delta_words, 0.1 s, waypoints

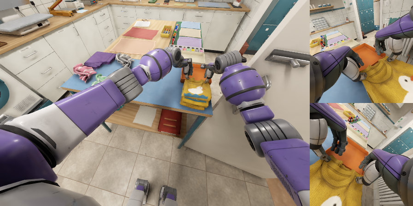R 313 415 493, 6 100 7, 28 -9 96, 30, tips 15 24 124, 21 70 126, 4 70 125, -12 70 122. L 213 416 522, 37 92 -12, -51 9 -86, 25, tips 15 -29 124, 21 -69 125, 4 -69 125, -13 -66 122. Base. Camera 501, 0 80 60, 100 0 0

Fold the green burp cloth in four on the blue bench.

R left 3 up 29 away 4 tipaway 2 close 1t500500500i500500500m500500500r500500500 L left 4 up 31 away 5 tipaway 1 tipright 1 open 5t500505501i500500500m500499500r500496500 B500500500
